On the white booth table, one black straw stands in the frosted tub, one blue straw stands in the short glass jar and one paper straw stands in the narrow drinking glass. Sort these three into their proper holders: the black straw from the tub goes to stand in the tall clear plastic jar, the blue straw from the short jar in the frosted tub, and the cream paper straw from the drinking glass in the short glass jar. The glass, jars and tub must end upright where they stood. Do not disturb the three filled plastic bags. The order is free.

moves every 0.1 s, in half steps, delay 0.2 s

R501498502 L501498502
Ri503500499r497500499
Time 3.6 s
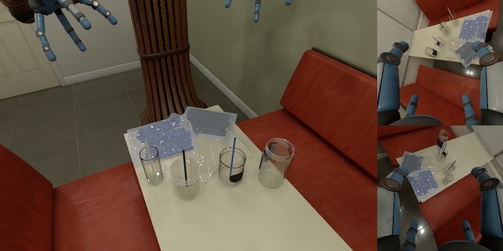C542 R419559422551581472429521432196t500390679i609500679m500609679r391500679e326557509 L565557485484569429404506528196t500610679i610500679m500390679r390500679e632568600

Ri513500494r487500494
Ri523500489r477500489
Ri526500486r474500486
Ri522500486r478500486
Ri516500488r484500488
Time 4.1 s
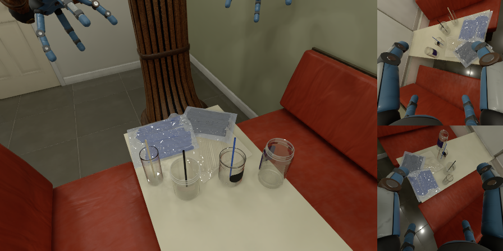C542 R419559421551581472429521432196t500390679i626500672m500609679r374500672e326557509 L565557485484569429404506528196t500610679i610500679m500390679r390500679e632568600

hold
hold
R503500503t500501500
R516510496496504501500t500506500m500494500
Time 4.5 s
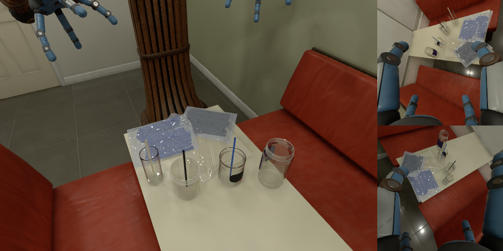C542 R419559421551581472429521432196t500390679i646500658m500609679r354500658e326557509 L565557485484569429404506528196t500610679i610500679m500390679r390500679e632568600

R530522489494506500500t500511500m500489500 L501500504
R542534482492508500500t500512500m500489500
R549542477489512501500t500509500m500489500
R553544476489512501500t500506500m500489500
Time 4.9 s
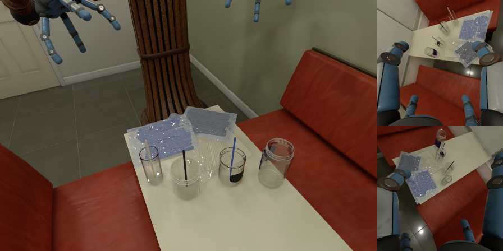C542 R424563419550581468427519434183t500399679i646500657m500601679r354500657e327559508 L565557485484569429404506528196t500610679i610500679m500390679r390500679e632568600

R553544476490512499500t500505500m500489500e521522481
R551544476488512499500t500505500m500489500
R551544476487512501500t500507500m500489500
R551544476487512501500t500507500m500489500
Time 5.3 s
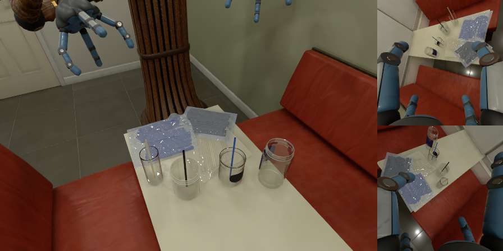C542 R435573413546578458421514440161t500408679i646500657m500588679r354500657e331564504 L565557485484569429404506528196t500610679i610500679m500390679r390500679e632568600

R552544474488512499500t500508500m500489500
R552546474490512499500t500508500m500489500e533528475
R552544474488510499500t500508500m500489500e535526476
R552544474488512499500t500508500m500488500e539534477
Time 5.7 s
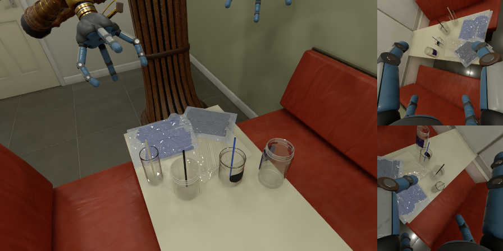C542 R446583406542575448416510446139t500417679i646500657m500575679r354500657e337570499 L565557485484569429404506528196t500610679i610500679m500390679r390500679e632568600

R550546475488512499500t500508500m500488500e543536476
R550546473487512501500t500508500m500488500e546532474
R551546472487512501500t500510500m500487500 L500498502
R551544472488512499500t500511500m500487500
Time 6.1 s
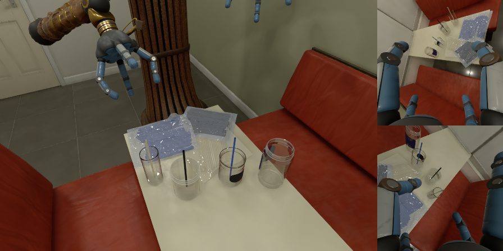C542 R457593400538570439412506452115t500427679i646500657m500562679r354500657e345577495 L565557485484569429404506528196t500610679i610500679m500390679r390500679e632568600

R549546471488512499500t500512500m500487500
R547546471488510499500t500512500m500487500e552536482
R547546469488510499500t500513500m500487500e552534482
R545546468488512499500t500513499m500487499e558536484
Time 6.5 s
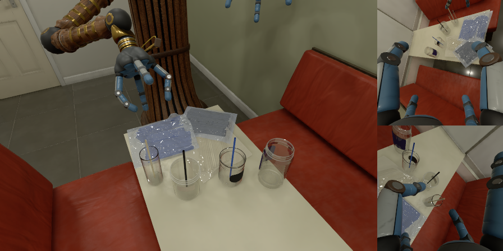C542 R468603392532565431409503460087t500440679i646500657m500547679r354500657e355585490 L565557485484569429404506528196t500610679i610500679m500390679r390500679e632567600

R545546468488512499500t500513499m500486499e559538486
R542544465490508499500t500513500m500488500e555528485
R536542464t500512500m500495500e549518486
R524532469t500511500m500495500e538510487
